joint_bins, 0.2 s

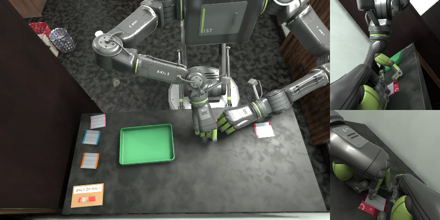R joints 101 37 -108 118 50 -62 82, 485 -72 782, 7 4 -100, 97 25 8, 28, tips 16 17 107, 16 78 108, 6 44 74, -10 40 66, -21 39 59. L joints 61 40 -74 106 95 -21 -28, 471 -34 789, 19 -57 -80, -25 76 -60, 0, tips 21 -44 80, 17 -48 124, 6 -43 74, -10 -40 67, -22 -39 60. Torso joints 237. Base. Camera 754 -172 1512, -45 -8 -89, 0 100 -9

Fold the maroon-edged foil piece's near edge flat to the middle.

123 127 127 127 122 129 130 78 128 127 128 128 128 128 128 128 128 128 128 128 128 128 128 128 128 128 128 128 128 127 0 128 128 128 128 128 128 128 128 128 128 128 128 128 128 128 128 128 128 128
